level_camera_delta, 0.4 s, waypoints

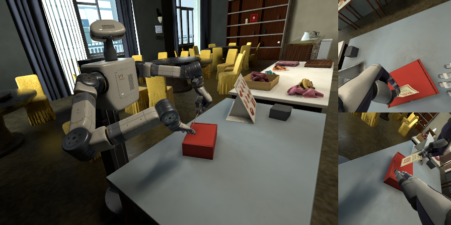R 0 445 652, -4 100 -8, 48 9 87, 30, tips 56 104 74, 27 143 97, 4 153 102, -17 145 98, -40 123 85. L 132 374 839, -36 93 8, -92 -37 11, 0, tips 16 -40 124, 18 -49 124, 6 -45 63, -10 -43 56, -22 -41 51. Base. Camera 597, -3 40 92, 100 8 0

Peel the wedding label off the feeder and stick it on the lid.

R501502503500500500501t500500500i500500500m500500500r500499501l500500500 L497506500500501500500t504485494i503516492r500501500l500500501 B500500500
